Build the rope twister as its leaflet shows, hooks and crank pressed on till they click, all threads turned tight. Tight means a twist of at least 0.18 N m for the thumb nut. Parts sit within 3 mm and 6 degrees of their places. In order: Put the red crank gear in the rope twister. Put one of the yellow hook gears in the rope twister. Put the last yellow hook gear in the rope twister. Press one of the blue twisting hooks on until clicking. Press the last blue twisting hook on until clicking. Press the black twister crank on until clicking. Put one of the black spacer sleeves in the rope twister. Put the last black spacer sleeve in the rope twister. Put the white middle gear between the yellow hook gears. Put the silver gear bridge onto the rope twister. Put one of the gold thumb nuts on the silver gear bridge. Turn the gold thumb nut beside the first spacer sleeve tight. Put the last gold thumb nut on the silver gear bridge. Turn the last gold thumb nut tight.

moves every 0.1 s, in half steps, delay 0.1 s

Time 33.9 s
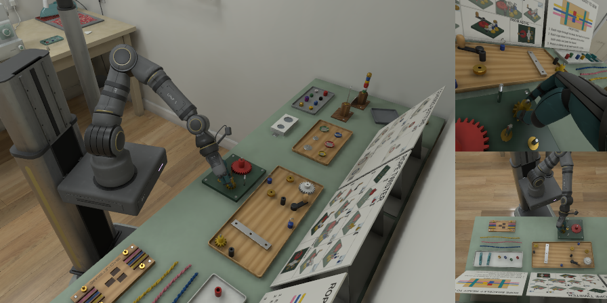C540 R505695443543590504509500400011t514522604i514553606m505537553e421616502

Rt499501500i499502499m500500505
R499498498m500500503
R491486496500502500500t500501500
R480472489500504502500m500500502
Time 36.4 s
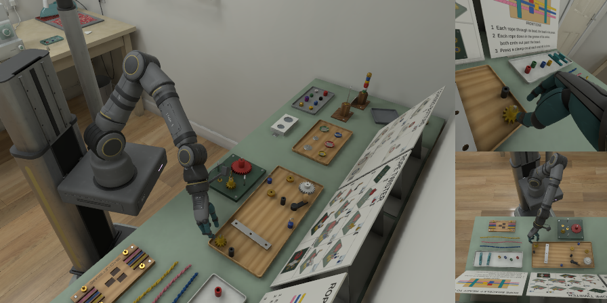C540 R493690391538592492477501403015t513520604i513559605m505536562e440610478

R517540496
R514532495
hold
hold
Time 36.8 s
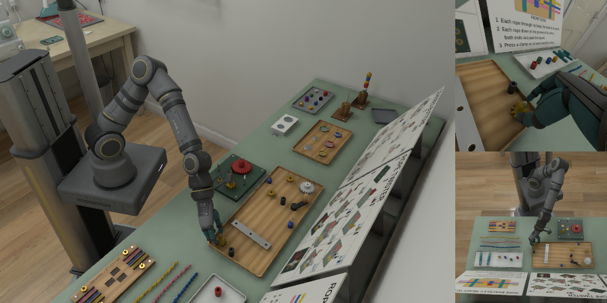C540 R496696390538592492477501403015t513520604i513559605m505536562e445614476

R500502498
Rt500503500i500498500
Rt500505500i500496500
Rt500505500i500496500
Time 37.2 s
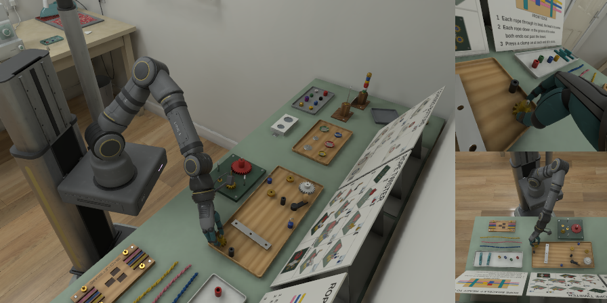C540 R496698390538592492477501403013t513522604i513558605m505536562e446614476

Rt500504500i500496500
Rt500504500i500496500
Rt500504500i500496500
Rt500504500i500496500
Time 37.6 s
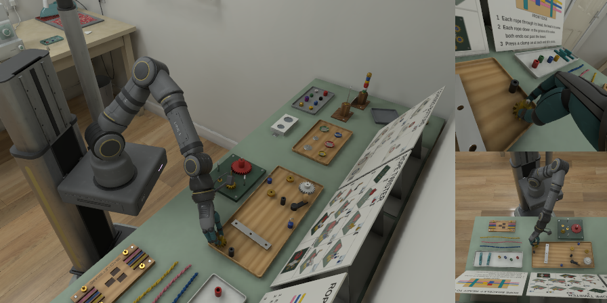C540 R496698390538592492477501403005t513527605i513554605m505536562e446614476

Rt500502499i500498499
Rt500506498i501494498m500500499
Rt501510497i502490497m500500497
Rt501510497
Rt501511497i501490497m500500497
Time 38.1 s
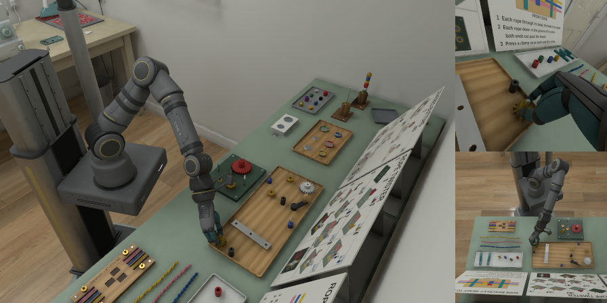C540 R496698390538592492477501403003t513528604i513552605m505536560e446614476

Rm500500497
hold
Rm500500497
hold
hold
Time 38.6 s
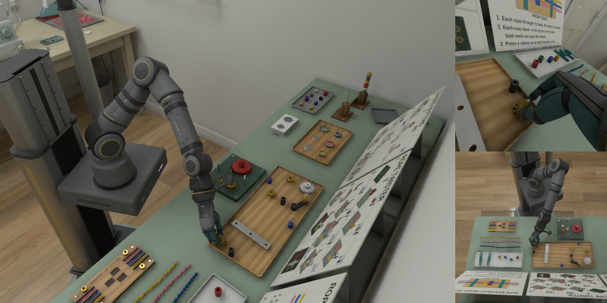C540 R496698390538592492477501403003t513529604i513552605m505537556e446614476

R501484502m500500498
R500466510500496500500
R500452535500492500500
R498450565500486500500m500501499
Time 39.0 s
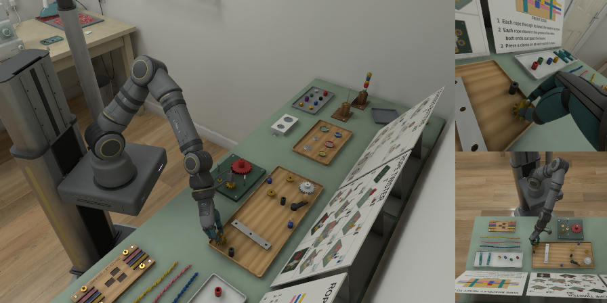C540 R496695391538592492478501403003t513529604i513552605m505537554e444614477

R499456597500482500500
R500462617500480500500
R500470628500478500500
R500474634500478500500
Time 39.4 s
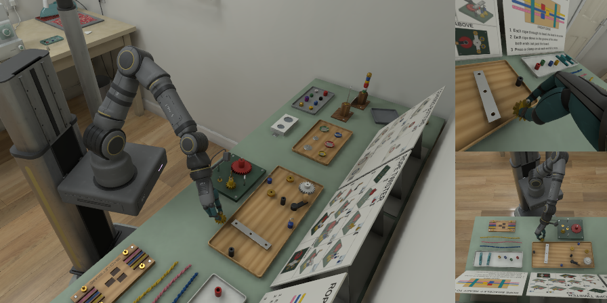C540 R496687406539592495487500401004t513529604i513552605m505537553e434610485

R500480636500478500500
R500486636500478500500
R500492634500478502500
R499498630500480500500
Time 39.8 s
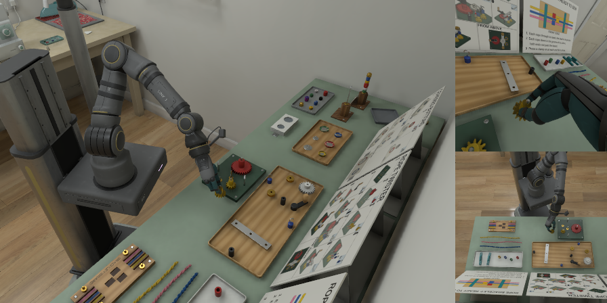C540 R496684428540592500499500400004t513529604i513552605m505537553e419610496

R501506615501480502500e435514529
R500514599502482500500e450510519
R502522568502486500500
R500528543502490500500
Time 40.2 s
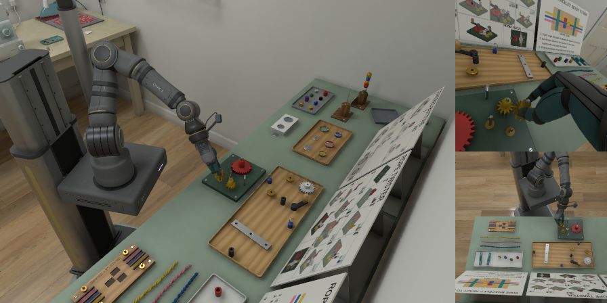C540 R496685447539592504510500401004t513529604i513552605m505537553e408613502

R501522521
hold
hold
hold
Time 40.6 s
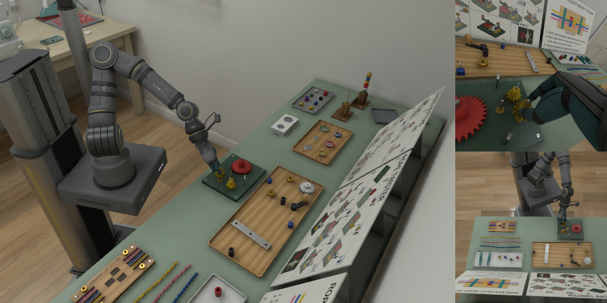C540 R496688451539592506513500401004t513529604i513552605m505537553e406614503

R500500498
hold
R499502498
R499506498
R499510498500502500500
R499512498
R499514498
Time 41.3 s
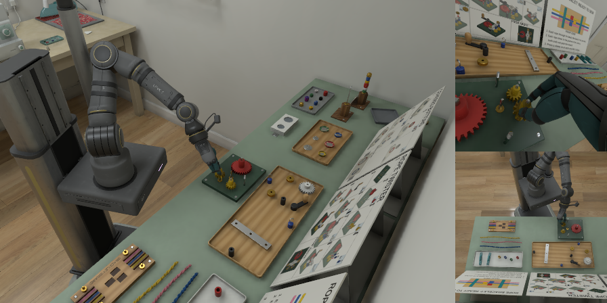C540 R495689451539592506513501401004t513529604i513552605m505537553e406614503

R499514498
R500514498
R500512498
R500512498
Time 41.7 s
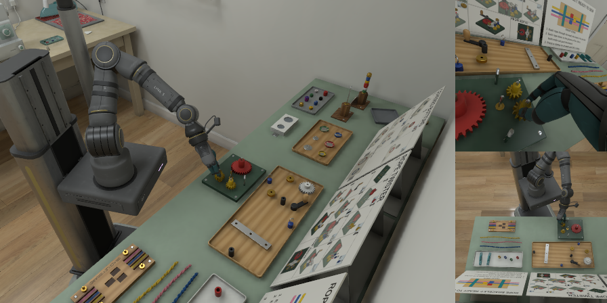C540 R495692451539592505512500401004t513529604i513552605m505537553e407615504

R500512498
R500514498
R500514498
R500512498
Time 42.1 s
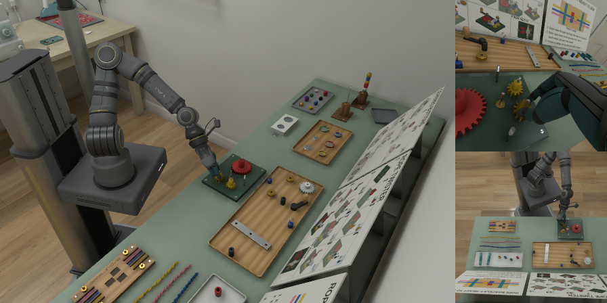C540 R495694451539592505512500401004t513529604i513552605m505537553e409615504

hold
hold
R500500498
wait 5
Rt500508498i501492498m500500499
Rt500503499i500497499m500500499
Rt500499500i500501500m500500501
Rt500499500i500501500m500500501
Rt500498500i500502500
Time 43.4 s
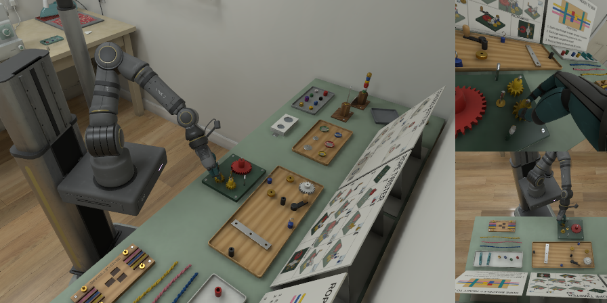C540 R495695451539592505513500401006t513527605i513553605m505537553e409616505

Rt500498500i500502500
Rt500495500i500504500m500500501
Rt500495500i500503500m500501503
Rm500500505
Rm500500505
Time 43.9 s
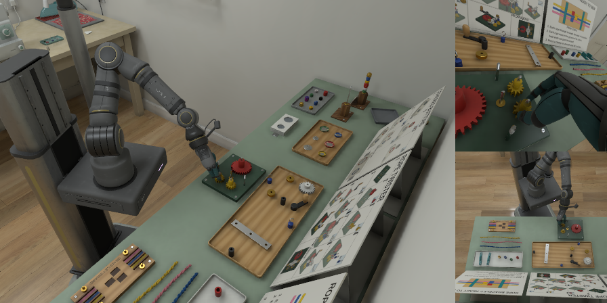C540 R495695451539592505513500401013t513522605i513557605m505538556e409616505

R500498498
R495486497
R489470493500502500500m500500502
R501450480500508498500
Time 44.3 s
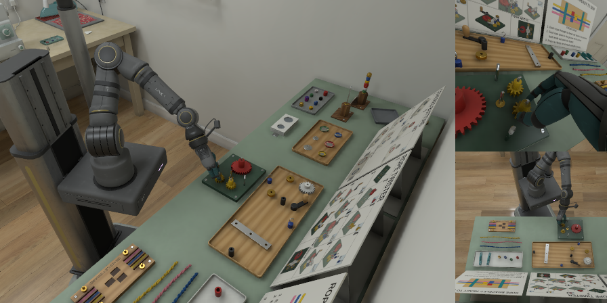C540 R495694451539592505512500401014t513521605i513558605m506538560e409615505

R520438460500516498500t500501500m500499502
R550440438500522498500i500499500
R573450421500526498500
R592462411499528496500
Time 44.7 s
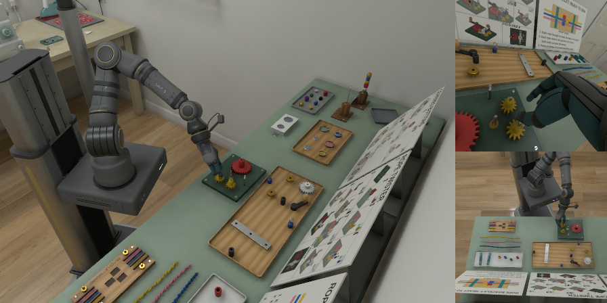C540 R498685445540592502504501400013t513522605i513558605m506537562e409614503

R599474407499530496500
R603484406499530496500
R605492406499530496500
R607502409499528496500
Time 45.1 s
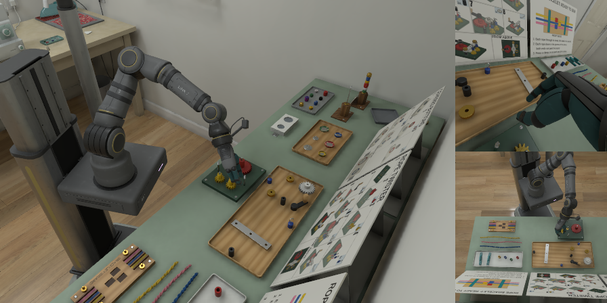C540 R514680430541591495488500401012t513522605i513557605m506537562e429617499

R607508409499528496500
R604518412499528496500
R599526417499526496500
R587536429499524496500
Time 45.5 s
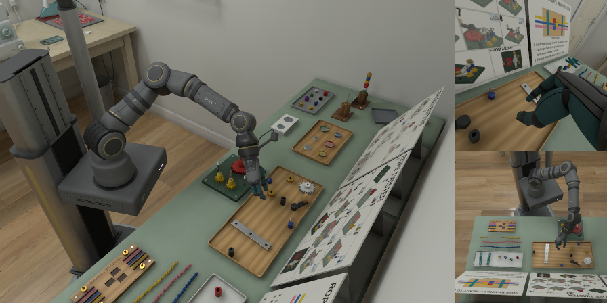C540 R531681416541590488472500404012t513522605i513557605m506537562e449626490

R574542442501520496500
R553546460500514498500
R535544474500508498500
R520532486
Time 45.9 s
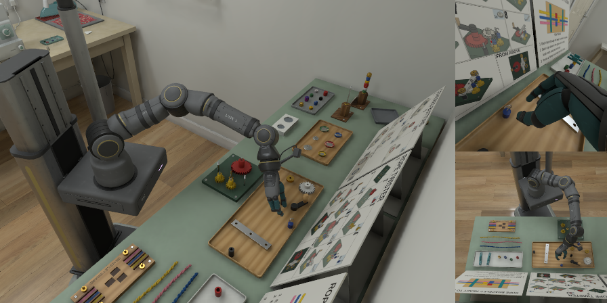C540 R543688406540590483461500408012t513522605i513557605m506537562e463638478

hold
hold
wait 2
R505510497
R509522496
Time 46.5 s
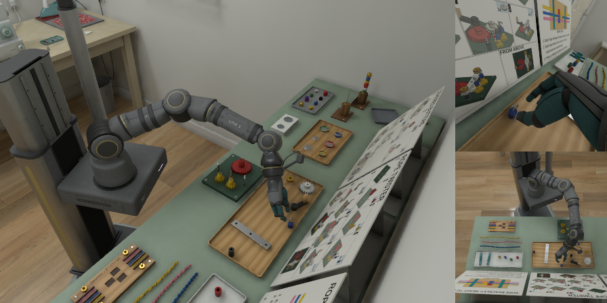C540 R545691406541590483461500408012t513522605i513557605m506537562e465642475

R516536494
R518542492
R518540492
R514534493
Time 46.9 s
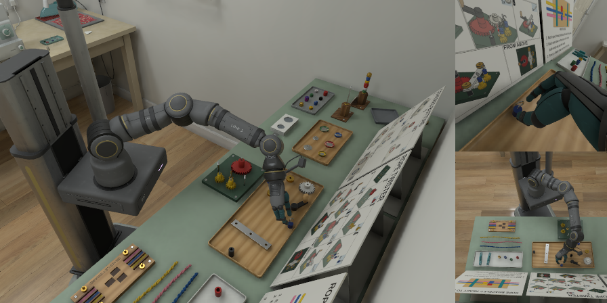C540 R547695405541590483461500408012t513522605i513557605m506537562e466645473

hold
R505510497
R500502498
Rt500503500i500497500
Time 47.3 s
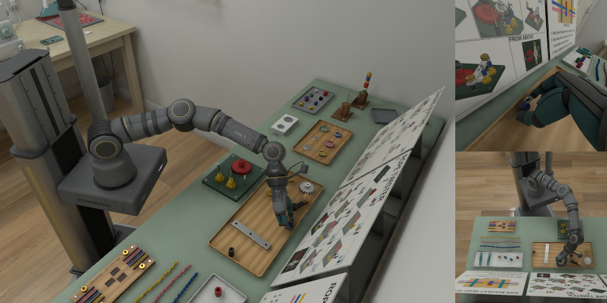C540 R549700404541590483461500408012t513522605i513557605m506537562e468648471

Rt500505500i500495500
Rt500505500i500495500
Rt500505500i500495500
Rt500503500
